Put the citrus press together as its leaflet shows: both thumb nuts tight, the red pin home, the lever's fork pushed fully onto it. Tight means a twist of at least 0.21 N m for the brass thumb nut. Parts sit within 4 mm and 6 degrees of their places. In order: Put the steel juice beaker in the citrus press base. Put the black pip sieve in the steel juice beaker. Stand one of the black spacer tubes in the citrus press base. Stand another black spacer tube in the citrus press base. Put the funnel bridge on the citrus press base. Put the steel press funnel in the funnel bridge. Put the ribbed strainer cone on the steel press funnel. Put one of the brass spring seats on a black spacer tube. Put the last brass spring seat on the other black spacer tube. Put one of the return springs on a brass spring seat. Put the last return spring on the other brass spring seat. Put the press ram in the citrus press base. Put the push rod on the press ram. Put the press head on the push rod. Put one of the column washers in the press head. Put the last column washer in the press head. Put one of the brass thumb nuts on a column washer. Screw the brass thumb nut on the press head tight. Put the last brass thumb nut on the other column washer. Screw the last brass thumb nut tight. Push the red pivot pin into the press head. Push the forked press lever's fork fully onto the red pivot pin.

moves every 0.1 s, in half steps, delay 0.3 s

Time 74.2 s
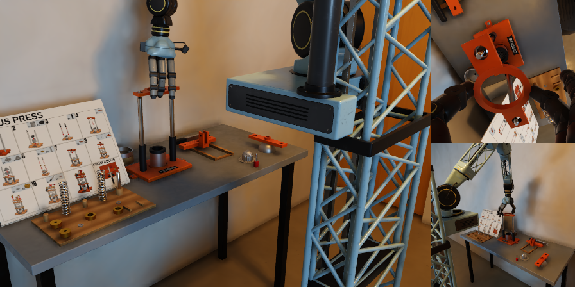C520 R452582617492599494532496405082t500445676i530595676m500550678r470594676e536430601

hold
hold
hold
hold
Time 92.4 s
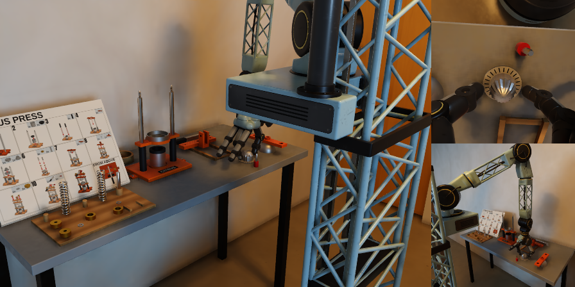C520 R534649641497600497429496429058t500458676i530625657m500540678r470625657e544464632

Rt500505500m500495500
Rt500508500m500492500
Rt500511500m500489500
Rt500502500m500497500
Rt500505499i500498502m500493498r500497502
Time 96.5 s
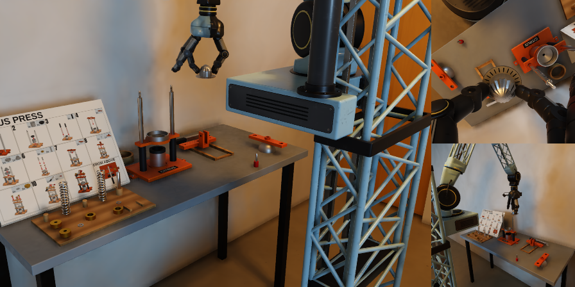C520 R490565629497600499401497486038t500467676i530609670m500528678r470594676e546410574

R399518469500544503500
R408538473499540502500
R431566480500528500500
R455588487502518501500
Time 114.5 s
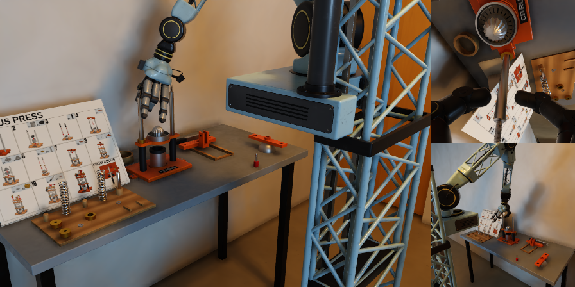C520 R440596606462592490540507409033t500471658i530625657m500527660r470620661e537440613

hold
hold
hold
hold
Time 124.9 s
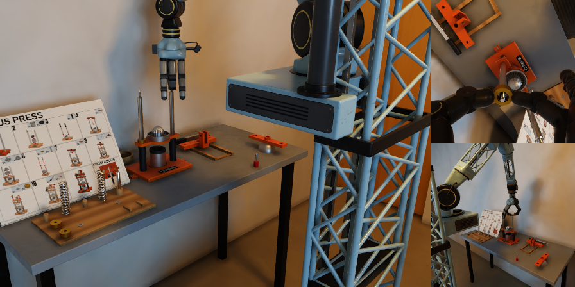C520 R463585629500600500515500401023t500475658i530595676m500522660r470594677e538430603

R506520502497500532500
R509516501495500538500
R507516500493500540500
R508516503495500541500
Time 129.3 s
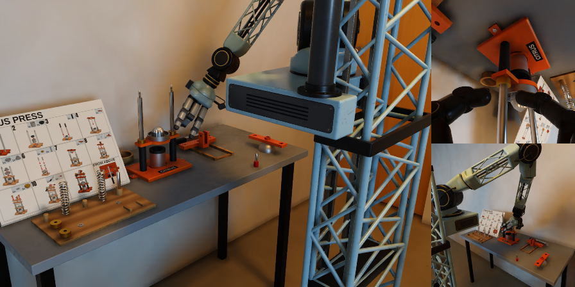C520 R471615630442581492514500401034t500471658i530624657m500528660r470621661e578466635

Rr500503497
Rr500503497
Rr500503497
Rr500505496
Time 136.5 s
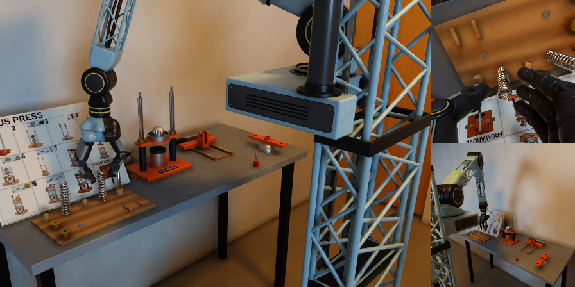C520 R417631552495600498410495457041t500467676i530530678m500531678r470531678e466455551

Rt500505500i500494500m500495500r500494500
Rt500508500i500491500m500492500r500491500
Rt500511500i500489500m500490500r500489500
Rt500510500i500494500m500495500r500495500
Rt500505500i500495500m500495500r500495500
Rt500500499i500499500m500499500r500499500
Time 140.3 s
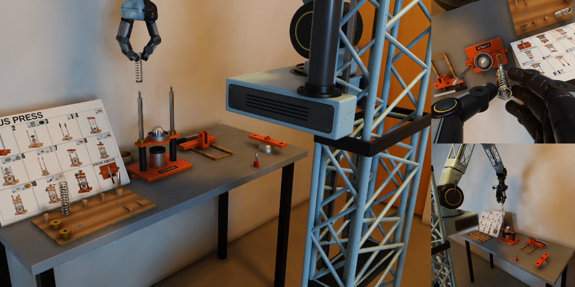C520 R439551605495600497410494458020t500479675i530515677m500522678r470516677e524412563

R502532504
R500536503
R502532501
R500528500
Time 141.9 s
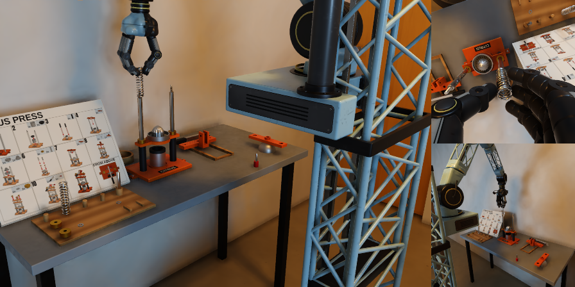C520 R439563605495600498410495458020t500479675i530515677m500522678r470516677e519416567

Rt500501500i500500501m500495499
Rt500500501i500501501m500496499r500501500
hold
R502494501t500502499m500496499
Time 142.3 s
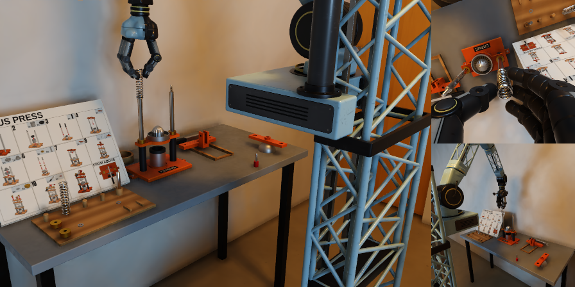C520 R439565605495600498410495458018t500480675i530515677m500521678r470516677e518417568

R502490501t500503499
R499490502i500499500r500499500
R498494503
R498498503
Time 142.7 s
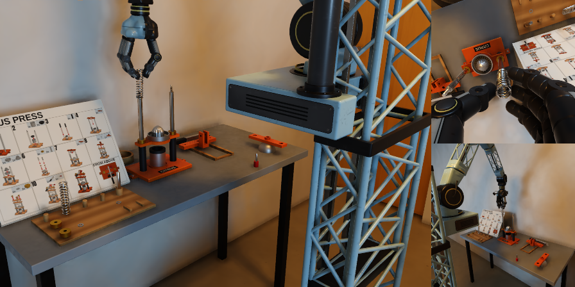C520 R439564606495600498410495458019t500478676i530515678m500520678r470516677e518416567

hold
hold
R495500506494500495500
R492502511489500492500
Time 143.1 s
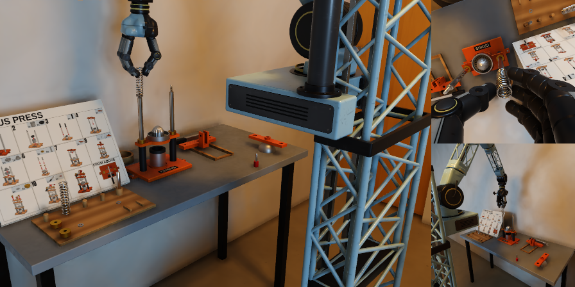C520 R439564606495600498410495458019t500479676i530514678m500520678r470515677e518416567

R493506513489500492500
R498506506494500495500
R500504500
R500508500
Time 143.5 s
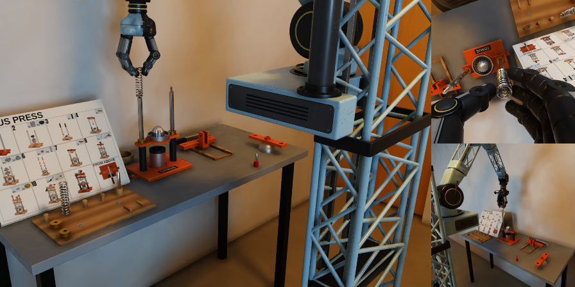C520 R438564608499600493409496458019t500479676i530514678m500520678r470515677e517418570

R500512500
R500512500
hold
R502502501t500502499m500499500
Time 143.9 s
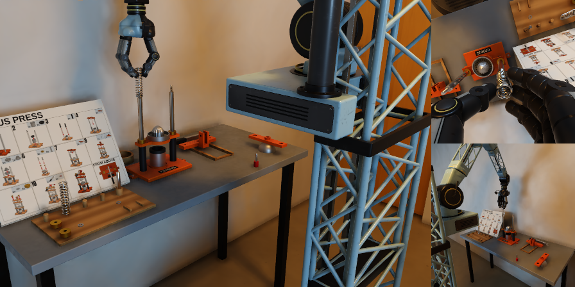C520 R438565608500600491409496458018t500479676i530514678m500520678r470515677e515420572

hold
R500500500
Rm500499500
R500496500498500499500
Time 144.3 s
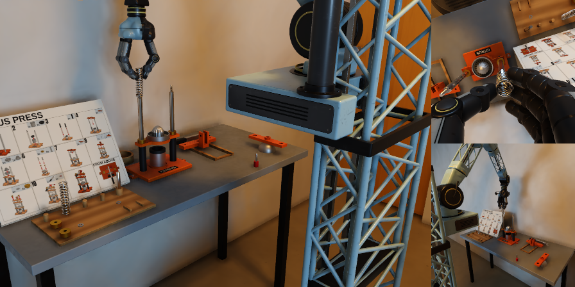C520 R438567608500600491409496458014t500480675i530514678m500518677r470515677e515421573

R499494502495500496500
R496496505489500495500
R494500508485500494500
R495502506489500495500
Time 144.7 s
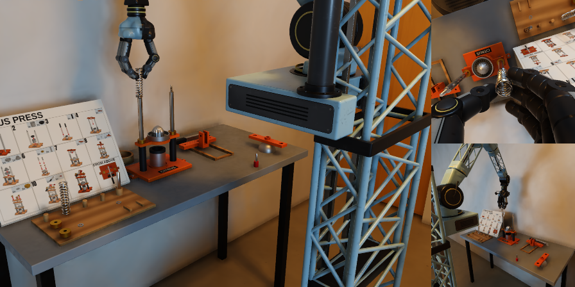C520 R438566608501599490409497458013t500481675i530515678m500517677r470515677e515421573

hold
hold
hold
R500498503503500502500
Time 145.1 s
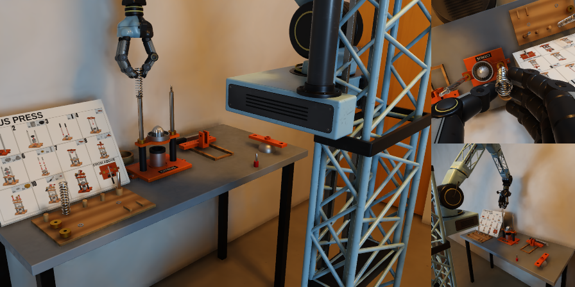C520 R437566609505598482409497458013t500481675i530515678m500517677r470515677e513424578

R500496503506500502500
hold
hold
hold
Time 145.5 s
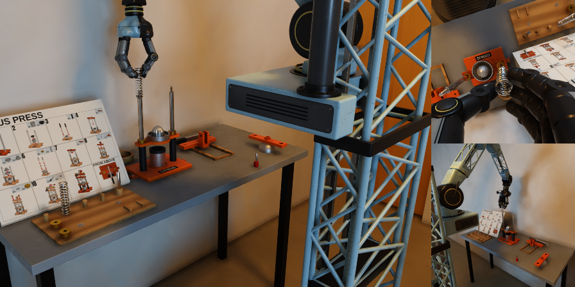C520 R437566609504599484409497458013t500481675i530515678m500517677r470515677e513424577

R503496500510500507500
R502494497517500515500
R502494497513500512500
Ri500499499
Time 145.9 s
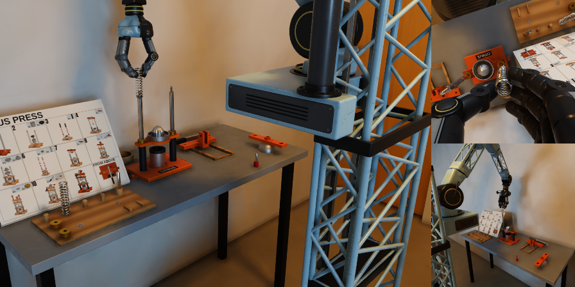C520 R437566609504599485409497458013t500481675i530515678m500517677r470515677e513423576

hold
hold
Ri500499500
hold
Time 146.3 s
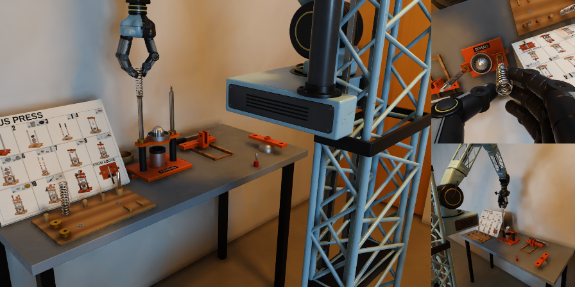C520 R437565609497600493409494458013t500481675i530514677m500517677r470515677e516419572

hold
hold
hold
R501496498503500500500
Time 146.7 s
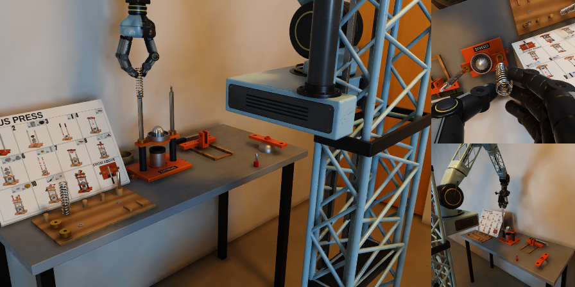C520 R437565609497600493409494458013t500481675i530514677m500517677r470515677e516419572

R502494497506500502500
hold
R501496498
R499498502
hold
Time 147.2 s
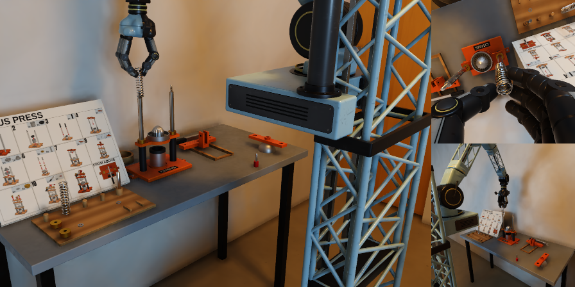C520 R438564609496600496409495458013t500481675i530514677m500517677r470515677e517418571

hold
R500500500502500501500
R500500500502500504500
R501498498502500504500
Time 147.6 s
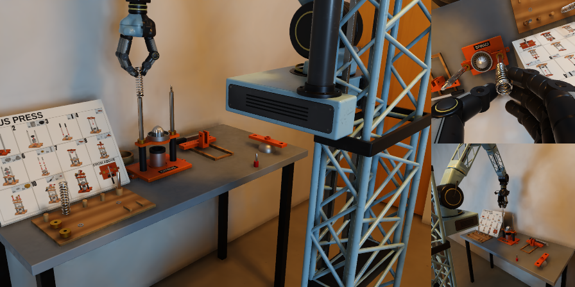C520 R437564609496600496409495458013t500481675i530514677m500517677r470515677e517418570

hold
R500500500
hold
hold
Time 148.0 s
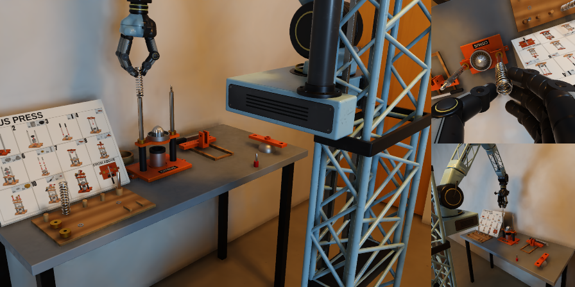C520 R437564609494600497410494458013t500481675i530514677m500517677r470515677e518417570

R499500502
R496500502
R496500502
hold
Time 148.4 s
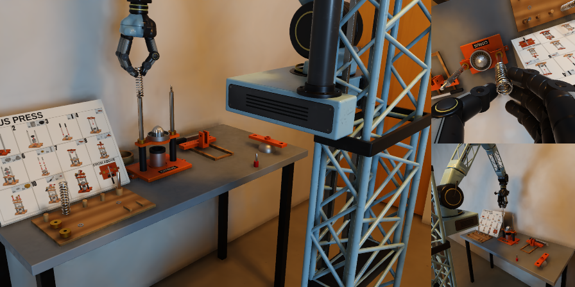C520 R437564609494600497410494458013t500481675i530514677m500517677r470515677e518417569

hold
R501498498
R504498498
hold
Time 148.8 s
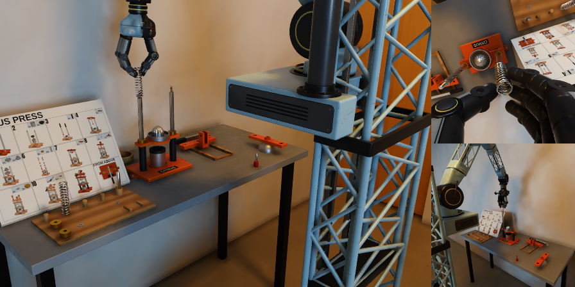C520 R437564609494600497410494458013t500481675i530514677m500517677r470515677e517418570

hold
hold
hold
R500500500
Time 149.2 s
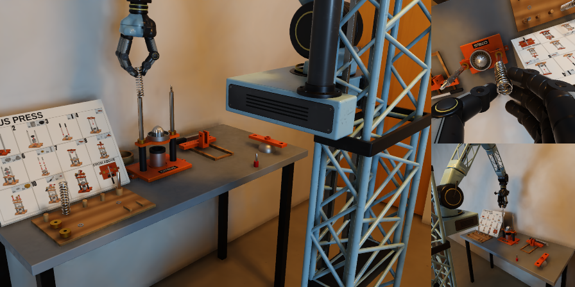C520 R437564609494600497410494458013t500481675i530514677m500517677r470515677e518417569

hold
hold
R499502502
R500504500
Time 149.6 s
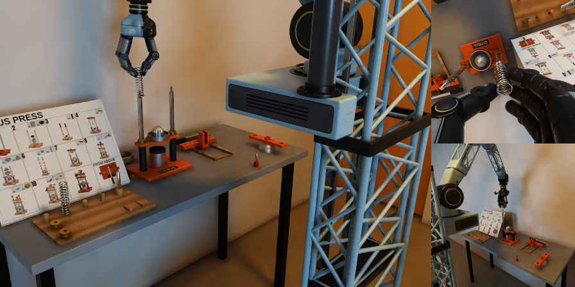C520 R437564609494600497410494458013t500481675i530514677m500517677r470515677e517418570

R500504500
R500504500
R500506500
R500510500
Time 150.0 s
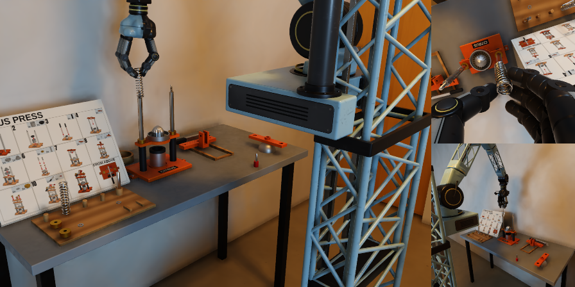C520 R437565609494600497410494458013t500481675i530514677m500517677r470515677e517418570

hold
R500502500
hold
Ri500498499
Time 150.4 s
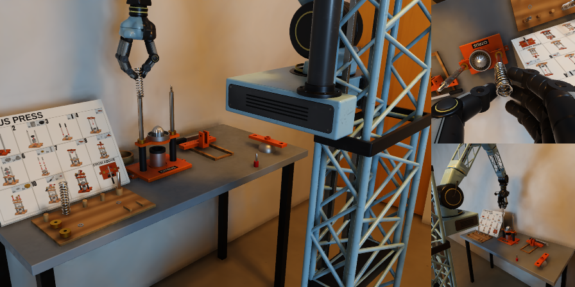C520 R437566609494600497410494458013t500481675i530514677m500517677r470515677e517418570

R501500498500500503500
R507500497502500511500t500501500r500499500
R514498498504500518500
R520498500505500521500m500499500
R517500497504500522500t500502500
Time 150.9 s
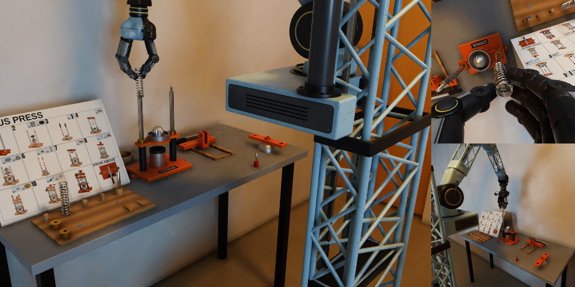C520 R437566609493600497410492458013t500481675i530514677m500517677r470515677e517418570

R513500499503500517500
R508502499502500511500
R501504498t500502499
R500506500500500500500t500503499i500497500m500499500r500499500
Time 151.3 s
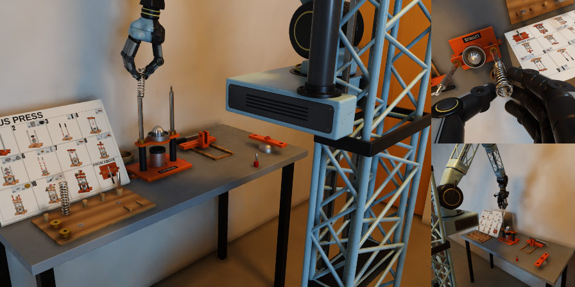C520 R440566608478597500412480457012t500481675i530514677m500516677r470515677e525415570

R496506502497500493500
R492506501495500489500
R486506502496500485500i500497499m500499500r500499500
R486506502497500483500
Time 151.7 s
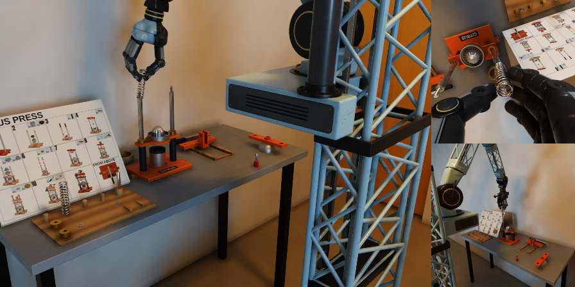C520 R440567608475597501412478457011t500482675i530514677m500516677r470514677e527414571

R488506503497500483500t500502500
R490506503498500486500
R493504503t500501500
R497500500500500497500
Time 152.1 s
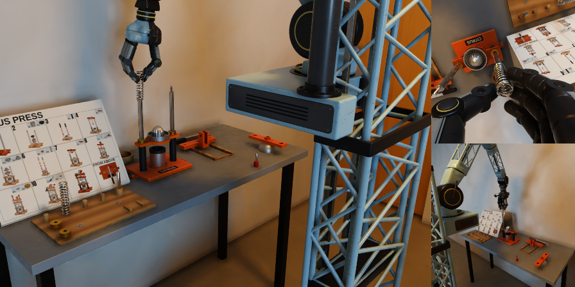C520 R438568609486599498410486458009t500482675i530513678m500515677r470513677e521417571

Ri500498499
Ri500499500m500501501
R500506500t500500499r500501501
R500528500t500499500
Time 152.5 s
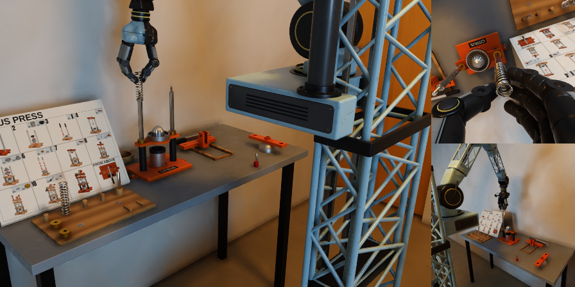C520 R437569609491600497410491458010t500482676i530513678m500515677r470513677e517419572

R500552500i500499500
R500566500e464528519
R500570500t500501500
R500578500
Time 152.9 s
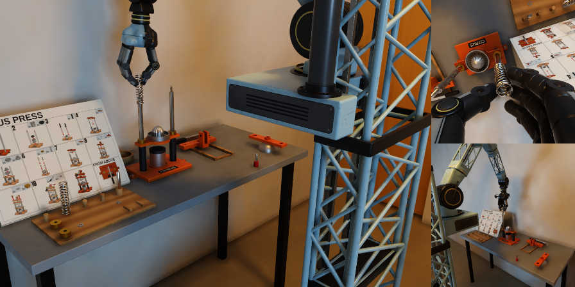C520 R437573609491600497410491458012t500481676i530514678m500516678r470514678e515420573

R502586501
R500580500
R500566500
R500544500
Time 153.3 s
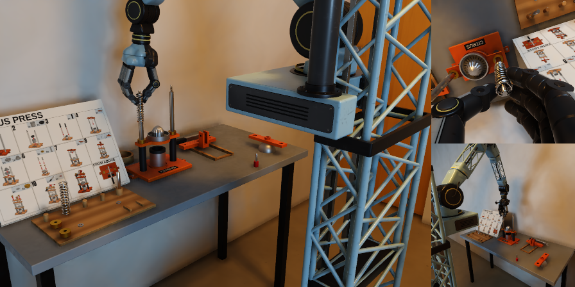C520 R437590609491600497410491458012t500481676i530514678m500516678r470514678e507427578

R500528500
R500512500
hold
hold
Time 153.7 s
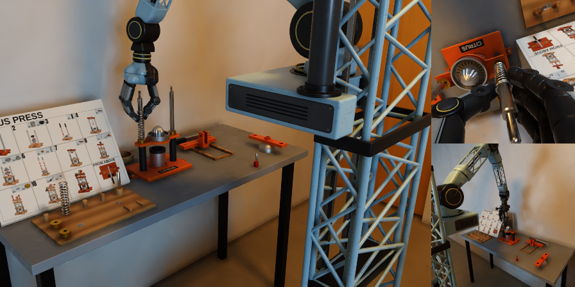C520 R437602609491600497410491458012t500481676i530514678m500516678r470514678e500436583

hold
Ri500499500
Rt500499500i500501500
Rm500501500r500501500
Rt500498500i500502500m500502500r500502500
Rt500498500
Rt500496500i500503500m500504500r500504500
Rt500493500i500508500m500507500r500508500
Rt500491500i500511500m500509500r500511500
Rt500489500i500513500m500511500r500512500
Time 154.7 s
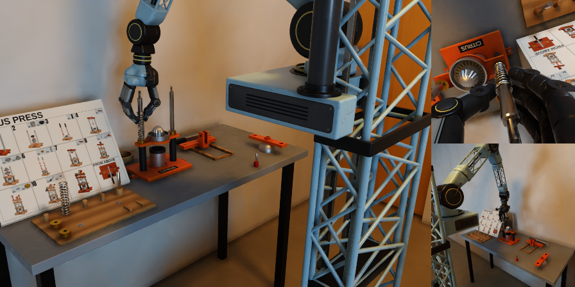C520 R437603609491600497410491458015t500479676i530516679m500517678r470516678e500437584

Rt500492500i500509500
Rt500496500
hold
hold
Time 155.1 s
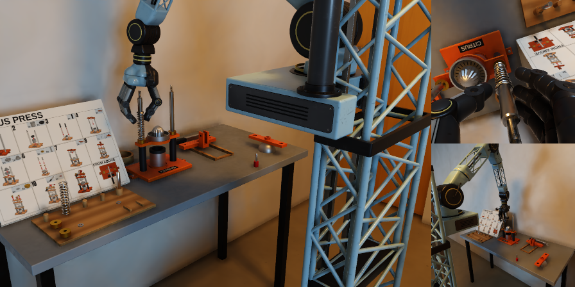C520 R437603609491600497410491458035t500470676i530528679m500528678r470527678e500437584

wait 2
R501470498
R501438498
R503416500
R502414501
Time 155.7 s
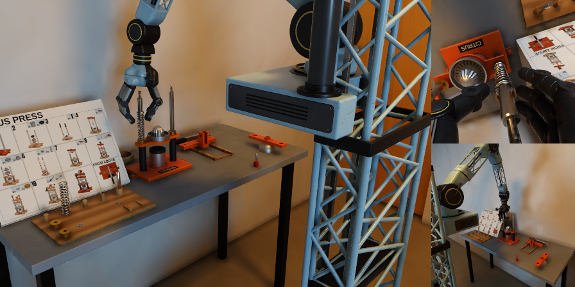C520 R437603609491600497410491458040t500467676i530531679m500531678r470530678e500437584

R499412502
R498412496
R492420480
R481432462
